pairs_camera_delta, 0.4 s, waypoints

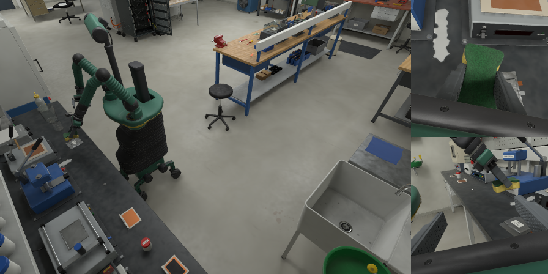R -1064 -268 1980, 38 69 -62, -91 18 -36, 110. L -1039 -19 1769, -53 79 30, -51 -58 64, 44. Base. Camera 1328, -1 -73 -68

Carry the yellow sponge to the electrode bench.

R: position x=+0 y=+0 z=+0 rotation rx=+0.0 ry=-0.1 rz=+0.0 | L: position x=+6 y=+83 z=-6 rotation rx=+1.4 ry=-4.7 rz=-7.3 grip=-2 | base forward=+0 left=+0 turn_left=+0.0
